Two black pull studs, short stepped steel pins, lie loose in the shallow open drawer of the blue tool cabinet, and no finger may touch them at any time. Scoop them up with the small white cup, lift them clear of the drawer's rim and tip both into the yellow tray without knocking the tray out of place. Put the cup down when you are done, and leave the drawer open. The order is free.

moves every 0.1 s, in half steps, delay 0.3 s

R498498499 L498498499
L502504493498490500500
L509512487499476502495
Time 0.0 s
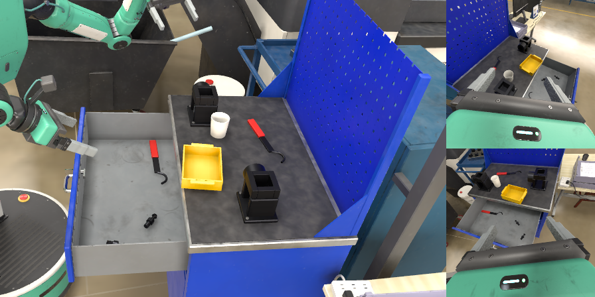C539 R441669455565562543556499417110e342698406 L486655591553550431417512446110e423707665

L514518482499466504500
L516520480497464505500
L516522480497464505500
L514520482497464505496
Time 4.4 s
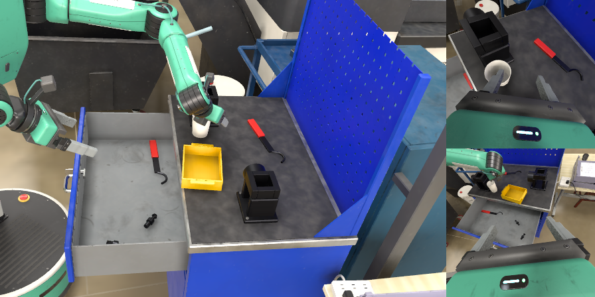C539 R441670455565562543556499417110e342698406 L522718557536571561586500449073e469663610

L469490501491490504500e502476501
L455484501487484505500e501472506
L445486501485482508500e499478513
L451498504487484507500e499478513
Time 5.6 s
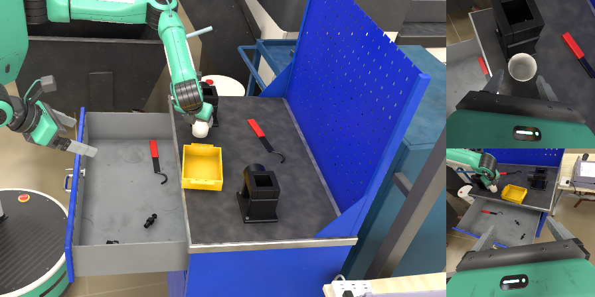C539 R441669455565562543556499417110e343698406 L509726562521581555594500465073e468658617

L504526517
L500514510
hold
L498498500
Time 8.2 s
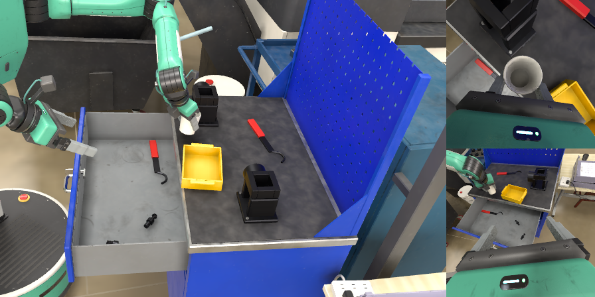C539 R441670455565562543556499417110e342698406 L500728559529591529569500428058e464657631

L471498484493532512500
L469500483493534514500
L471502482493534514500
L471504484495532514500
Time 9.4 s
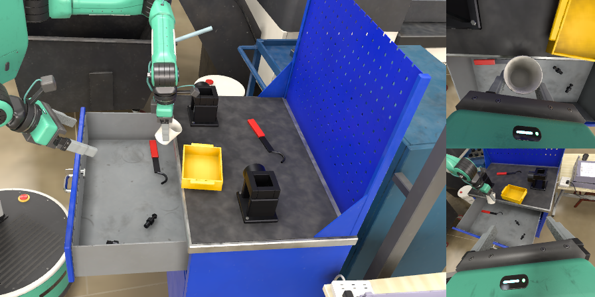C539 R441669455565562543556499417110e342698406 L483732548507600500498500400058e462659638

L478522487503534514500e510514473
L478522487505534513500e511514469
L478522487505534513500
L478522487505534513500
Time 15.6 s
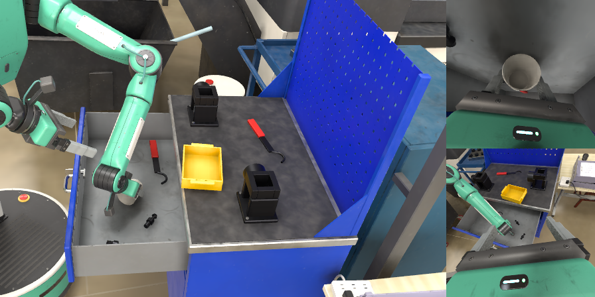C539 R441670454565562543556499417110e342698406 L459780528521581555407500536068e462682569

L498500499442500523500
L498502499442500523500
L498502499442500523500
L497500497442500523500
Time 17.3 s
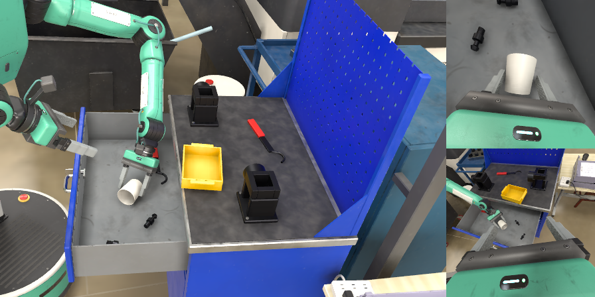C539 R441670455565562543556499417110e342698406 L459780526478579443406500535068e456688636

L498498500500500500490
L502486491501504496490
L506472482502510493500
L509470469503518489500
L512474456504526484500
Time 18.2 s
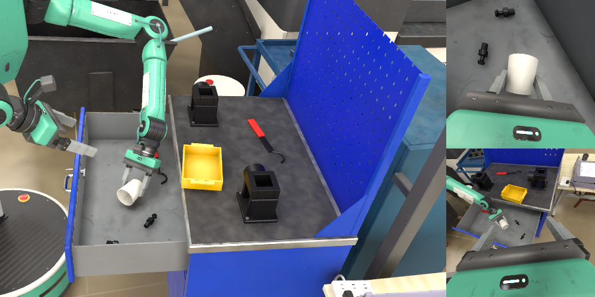C539 R441670455565562543556499417110e342698406 L461774519478582447412506547058e460686629

L517488451503528479500
L517490451503528481500
L516492449504530484500
L516492449507530486500
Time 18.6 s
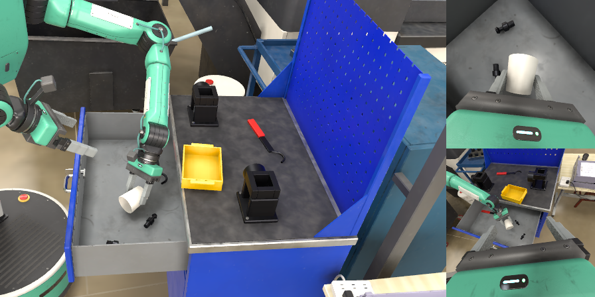C539 R441670455565562543556499417110e342698406 L464771508480587455427517566058e464684616

L516494447509530485500
L516498447509532485500
L516500447509532485500
L516502447507530486500
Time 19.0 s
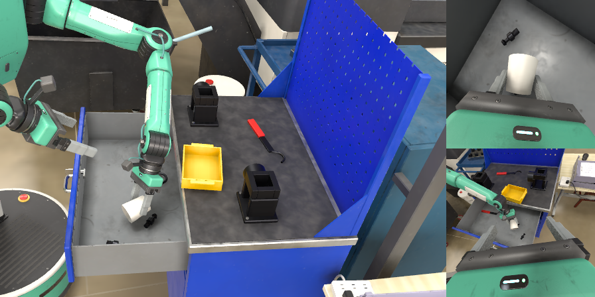C539 R441670454565562543556499417110e342698406 L468770497482591463446522581058e466683602

L509506446504530484500
L505510445504532484500
L500512449502530485500
L494512452501528487500
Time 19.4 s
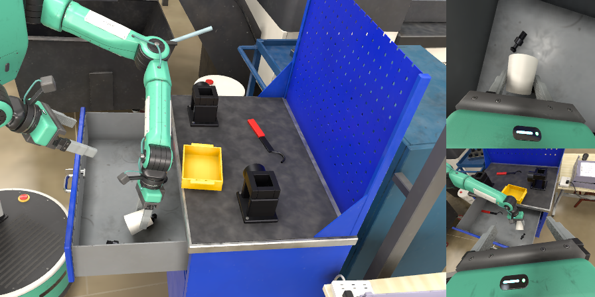C539 R441670454565562543556499417110e342698406 L472770484484595474470521593058e465683584

L493508471502518491500
hold
hold
L499498504498500500500
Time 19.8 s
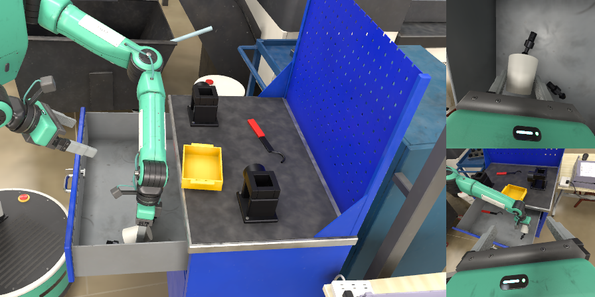C539 R441670454565562543556499417110e342698406 L472773472489597479495520598058e461684569

hold
hold
L490506502
L479514505501502498500
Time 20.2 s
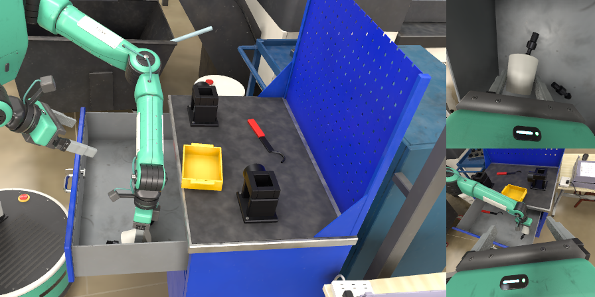C539 R441670454565562543556499417110e342698406 L472774471490597480498520598058e460684567

L469512510500502500500
L464504513499498506500e502502508
L471506517498496517500
L482508519498496525500
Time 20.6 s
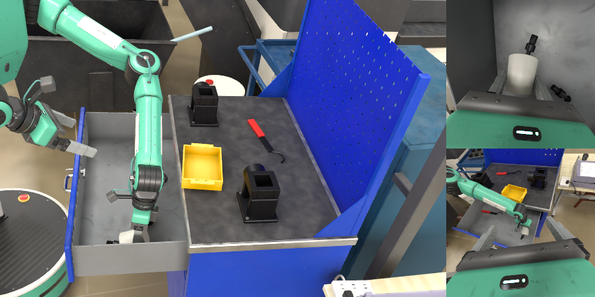C539 R441670454565562543556499417110e342698406 L470775471490598480499520598058e460685567

L481508515497496521500
L466506504499498513500
L456504498
L452502495
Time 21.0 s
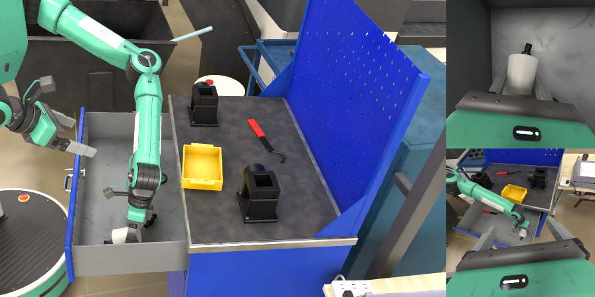C539 R441670454565562543556499417110e342698406 L464776474479595478494521598058e460687571

L467502498
L485502499
hold
hold
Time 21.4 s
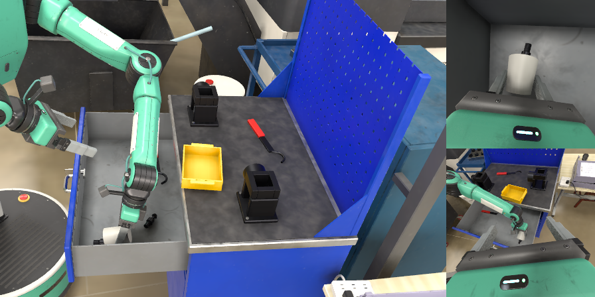C539 R441670454565562543556499417110e342698406 L456777474474594477492521597058e460689572

L481502507
L463502509500500502500
L458504506499500513500
L459506500496500524500
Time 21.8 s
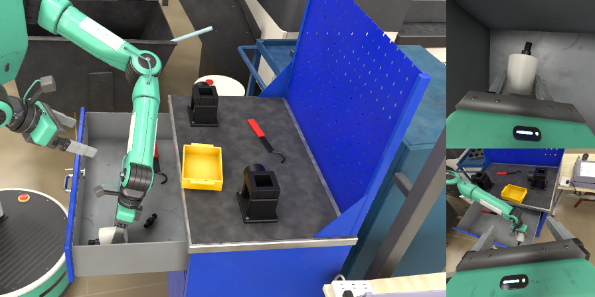C539 R441670454565562543556499417110e342698406 L455777474474594477492521597058e460689572

L455508495495500530500
L459508494495500530500
L470500497494500532500
L485488499494500532500
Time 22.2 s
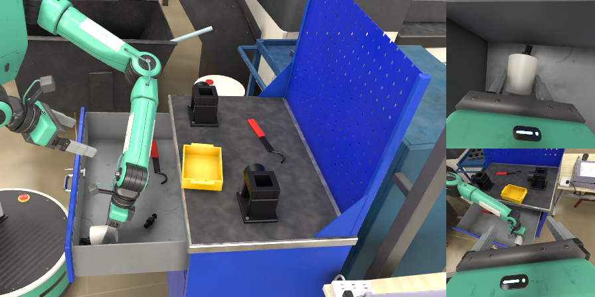C539 R441670454565562543556499417110e342698406 L446777474465591476490522597058e459692574

L500474502494500534500
L512464505496498532500
L518460514497486519500
L522456523499474506500
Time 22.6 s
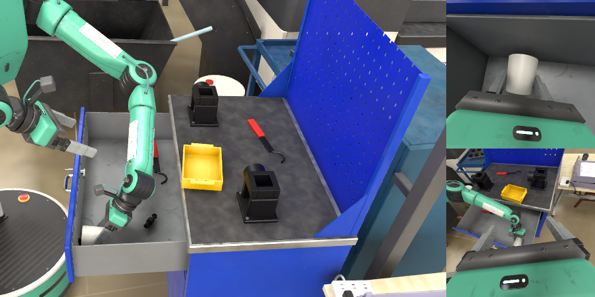C539 R441670454565562543556499417110e342698406 L440778473444578473485523596058e455700574

L528454530500466498500
L533454533499464496500
L535454535501462498500e523466577
L538454536502462500500e520462571
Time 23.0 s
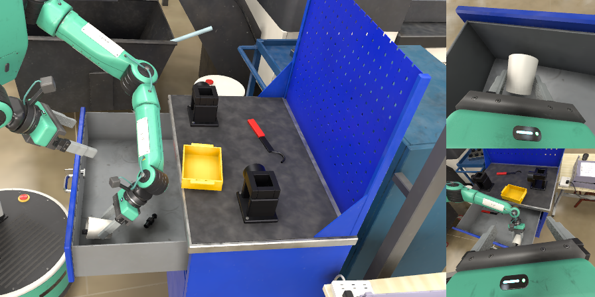C539 R441670454565562543556499417110e342698406 L444770476436569465472521593058e457701581

L542452535500462498500
L542452535500464498500
L542452537502464500500
L542452537502462500500
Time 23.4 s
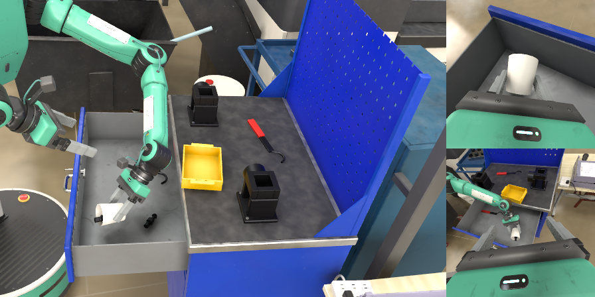C539 R441670454565562543556499417110e342698406 L452760483451570449446522582058e462693599

L544452535500462500500
L544452537500464500500
L544452537500462500500
L544452537500462500500
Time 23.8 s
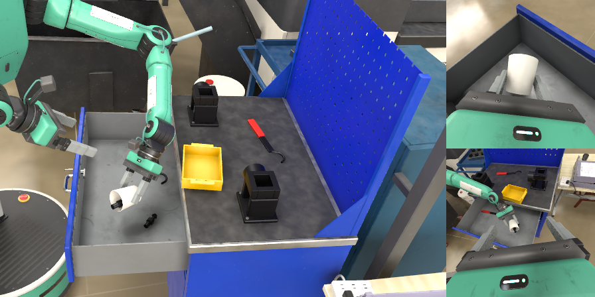C539 R441670454565562543556499417110e342698406 L462749491468571437426522563058e464684613

L545452538500462500500
L546452538500462500500
L546454538500462500500e495458536
L546456538502462500500
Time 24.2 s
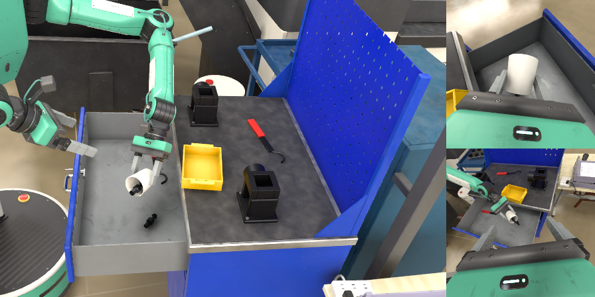C539 R441670455565562543556499417110e342698406 L472739499487571431411522539058e464674625

L546456538502462500500
L546458538500462500500
L551462539500462500500
L553470540502462500500
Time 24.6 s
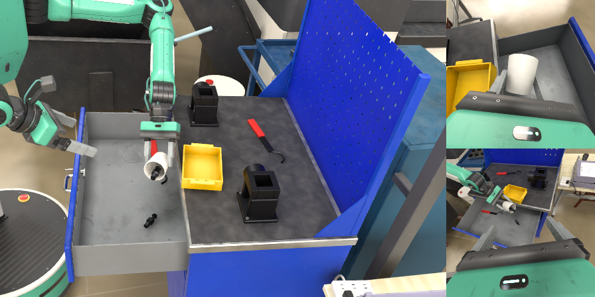C539 R441670455565562543556499417110e342698406 L483729507508571430403522512058e463665634

L555478540502462500500
L557486539502462500500
L555496538502464501500
L549504533502470501500e501500498
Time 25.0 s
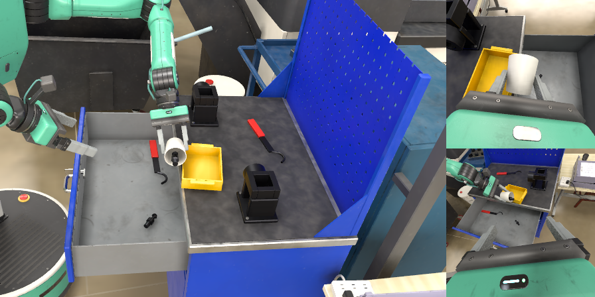C539 R441669455565562543556499417110e342698406 L494721516527572436404522484058e460663640

L530504521502482500500
hold
hold
hold
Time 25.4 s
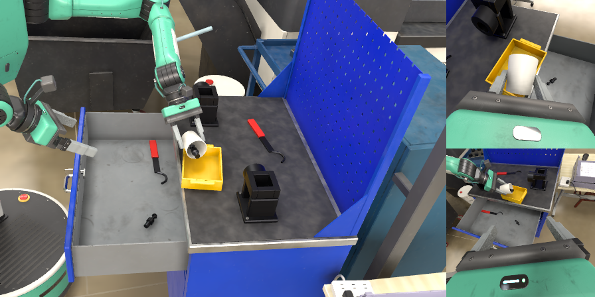C539 R441670455565562543556499417110e342698406 L507721524542573446411522460058e459664642

hold
hold
hold
L498498499
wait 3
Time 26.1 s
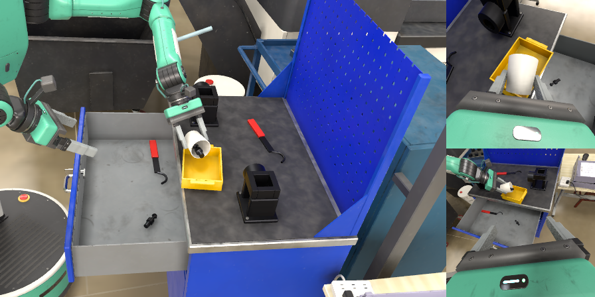C539 R441670455565562543556499417110e342698406 L508721525544573448412522457058e459664642

L500502498514500507500
L501506498528498512500
L501508496534500514500
L501508496532500515500
L501502496530500513500
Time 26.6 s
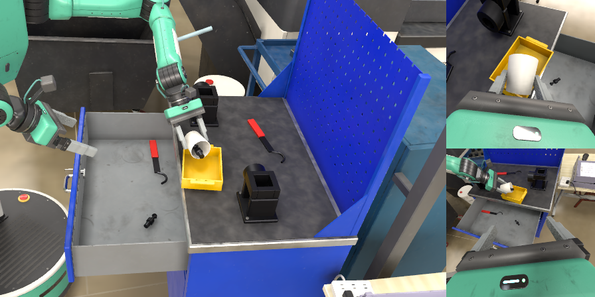C539 R441669455565562543556499417110e342698406 L508722525542576451412522458058e461663640

L501500496528500512500
L502498493525500510500
L502498491525500510500
L502496491526500512500
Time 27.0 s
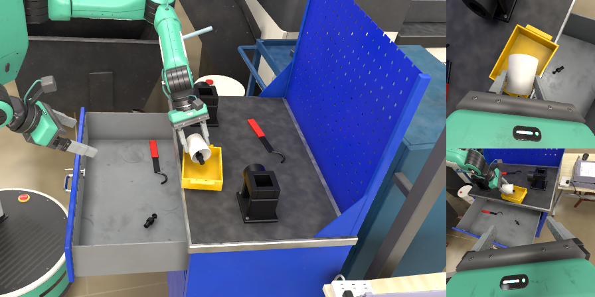C539 R442670454565562543556499417110e342698406 L509724523533590471410522464058e465659628

L501494494528500512500
L501494494527500510500
L501490494525500510500e509484436
L499480502518500508500
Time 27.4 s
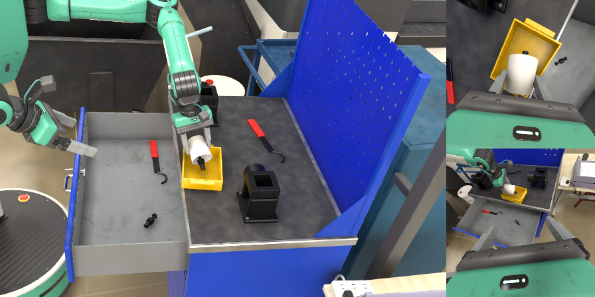C539 R441670455565562543556499417110e342698406 L510724522525596490408521468058e469656615

L492470508509500504500
L473466509
L452468506495502497500
L423486498488504495500
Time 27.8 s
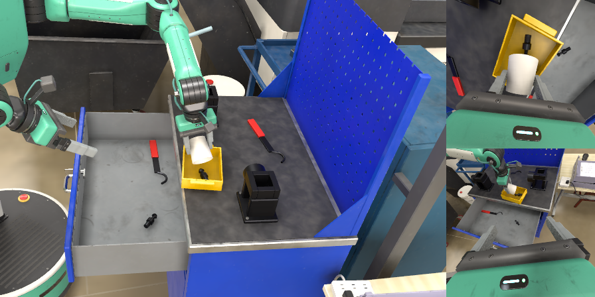C539 R441670454565562543556499417110e342698406 L510722520518598508406519472058e470653603

L407506490486506495500
L408534488486508495500
L421560489486506495500
L442582490487504497500e499538504
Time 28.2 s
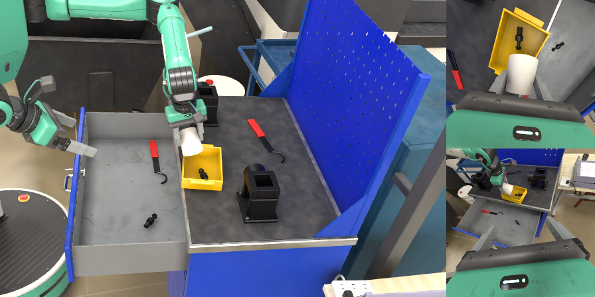C539 R441670454565562543556499417110e342698406 L500716521520598505406520473058e469650609

L461594491487504497500
L473600492489504497500
L482600494489504497500
L488602493489504497500
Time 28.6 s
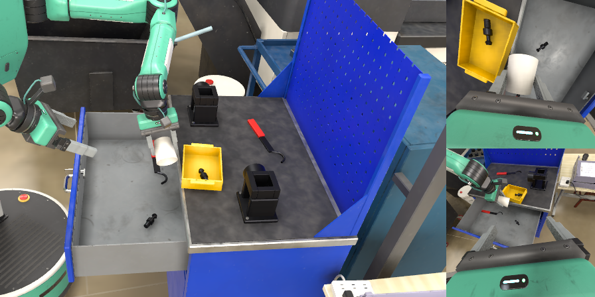C539 R441670454565562543556499417110e342698406 L483729519523597494406521475058e469656613

L492602494489502497500
L499602494489502497500e491554490
L505596495491504496500e491550488
L507572496493504496500e492540492
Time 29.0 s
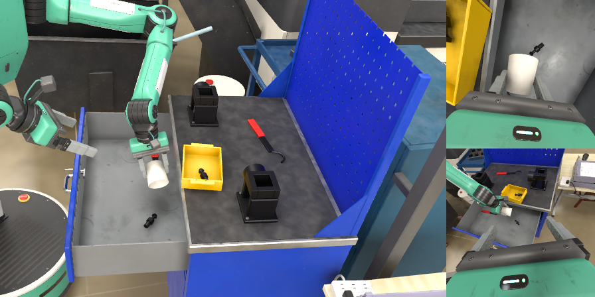C539 R441670454565562543556499417110e342698406 L480749517525596486405521476058e468669613

L506546501495504497500e494526493
L504518501
hold
hold
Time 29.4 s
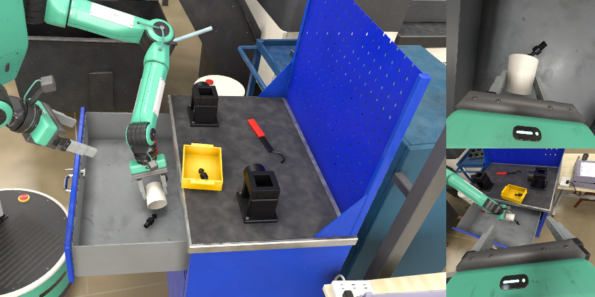C539 R441670454565562543556499417110e342698406 L480772515527594479405522477058e466680611

hold
L498498500
hold
L500498502
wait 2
L498498500
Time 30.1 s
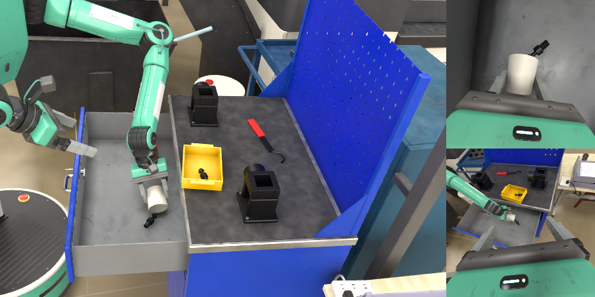C539 R441670454565562543556499417110e342698406 L481775515527594477405522478058e465681611

hold
L495504495
L492512483502500501500
L487512474504502501500
L482506467502508500500
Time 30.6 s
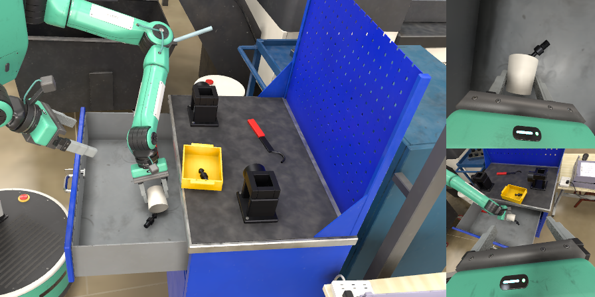C539 R441670454565562543556499417110e342698406 L481775515527594477405522478058e465681611

L478504470500516500500
L480504478500526502500
L484504485500532502500
L488504493500532502500
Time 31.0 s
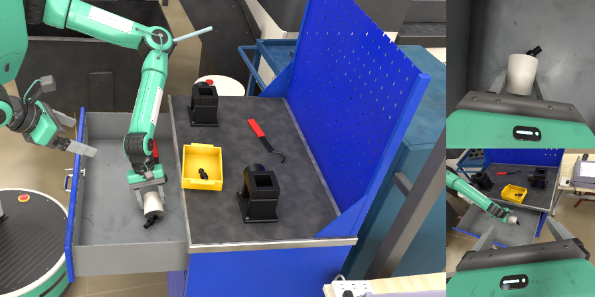C539 R441669454565562543556499417110e342698406 L478777509526594477404522482058e465683605

L491502498500524502500
L496502501502512501500
L498502500502504500500
hold
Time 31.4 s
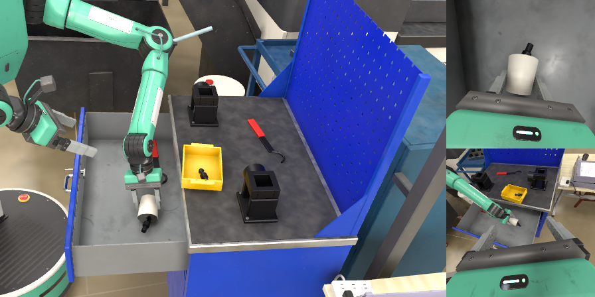C539 R441670454565562543556499417110e342698406 L476777506520594472402522503058e466682604

hold
hold
L489500497502490501500
L483500490502480501500e500506475
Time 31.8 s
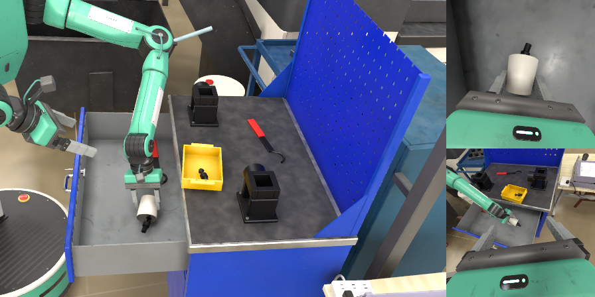C539 R441670454565562543556499417110e342698406 L476777506520594472403522506058e466681603

L486500477502484500500
L491500465
L498500457
L503500454
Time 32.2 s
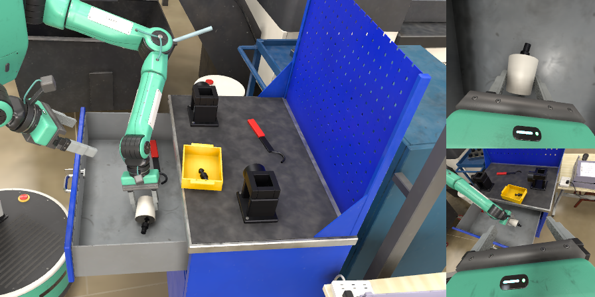C539 R441670455565562543556499417110e342698406 L474777505521594474402522499058e466682601

L505500453
L505500453
L505500452
L504500456
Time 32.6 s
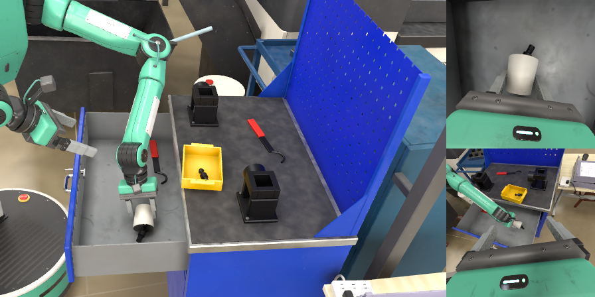C539 R441670454565562543556499417110e342698406 L474776494522594475402522496058e465683592

L502500473
hold
hold
hold
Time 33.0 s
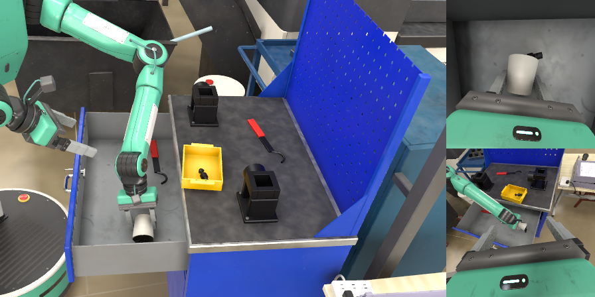C539 R441670454565562543556499417110e342698406 L475776484522594475402522496058e464685583

L504500501502514500500
L508500498502530500500
L510500498502534500500
L510498498504534499500
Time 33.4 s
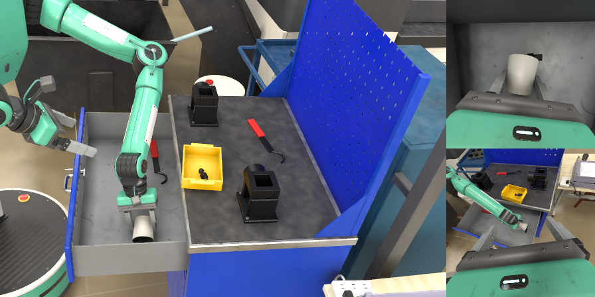C539 R441670454565562543556499417110e342698406 L475776484522594475402522498058e464685582

L510498498504536499500
L510500498504536499500e501488487
L510500498504534499500e499492488
L506500499504528499500
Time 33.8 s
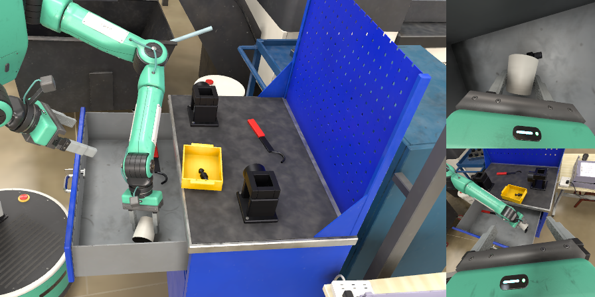C539 R441670454565562543556499417110e342698406 L477776482515595473405522524058e464683581

L492500500502510500500
L478500501500492500500
L468500504500480500500
L467500506500472500500
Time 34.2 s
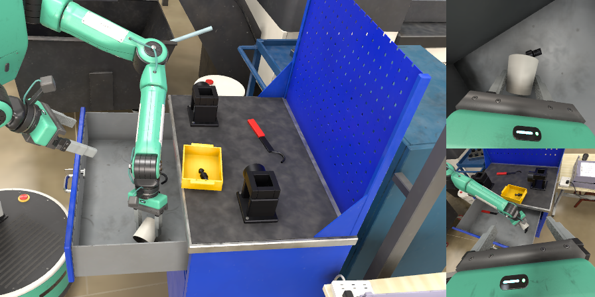C539 R441670454565562543556499417110e342698406 L479776482509596472413521544058e464682580

L467500506500466500500
L468500504500464500500
L467500500500464500500
L466500496500464502500
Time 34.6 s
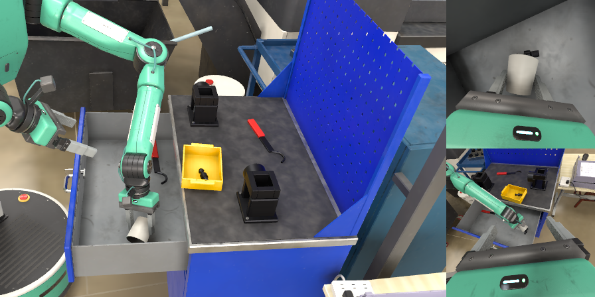C539 R441670454565562543556499417110e342698406 L472776482514595473407522530058e464682580

L469500493500464500500
L471500491498468500500
L482500494498482500500e496504483
L494500499500494500500e499496488
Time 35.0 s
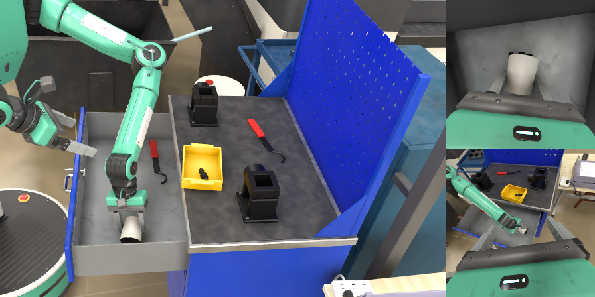C539 R441670454565562543556499417110e342698406 L466776481520595478402522504058e463684578

Le499500494
hold
L499498504
L499488515502506501500
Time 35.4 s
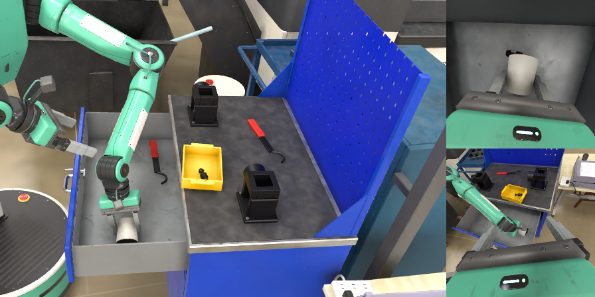C539 R441670454565562543556499417110e342698406 L463776480523595479403522493058e462685575

L504478524506514501500
L513476526506524501500
L520478522506532501500
L524482515506536499500
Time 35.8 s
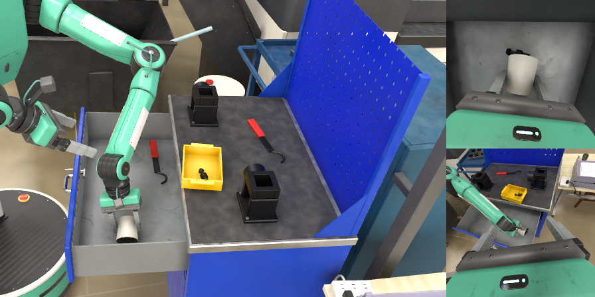C539 R441670454565562543556499417110e342698406 L463775482522596480402521497058e463684576

L525486510508536498500
L526488506508536498500
L528488503506538499500
L525492500506536499500
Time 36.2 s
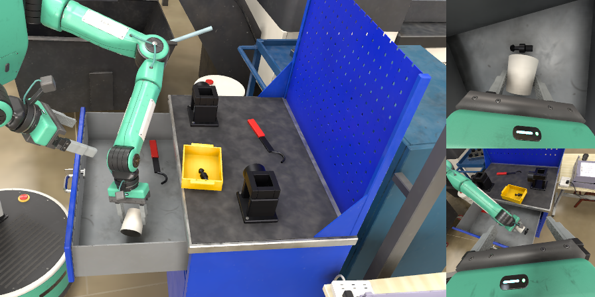C539 R441670454565562543556499417110e342698406 L468771486518596480405522521058e465679580

L526494498506536499500
L523494494505536497500
L525496494505538497500
L525498492505536497500
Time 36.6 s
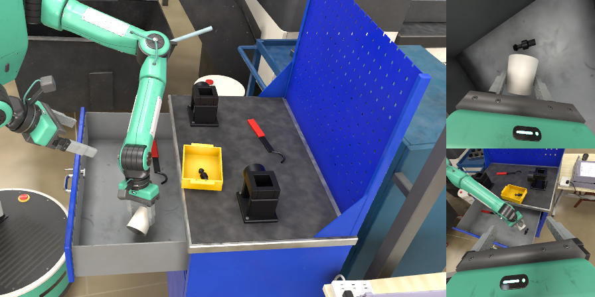C539 R441670454565562543556499417110e342698406 L474769486513597481415521548058e466675580

L522498488505536495500
L519500485503538495500
L518500483503538495500
L516502482501536498500
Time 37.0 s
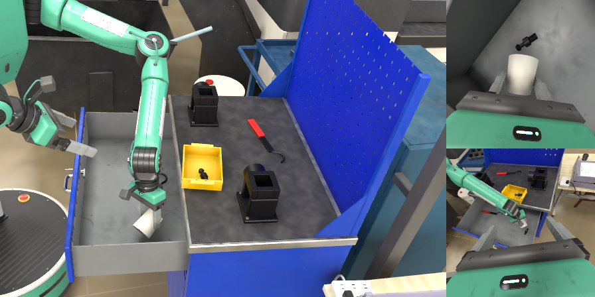C539 R441670454565562543556499417110e342698406 L480769484511598482432520571058e466675578

L513506476501536498500
L510510473500538498500
L505510470500538500500
L503512468500536500500
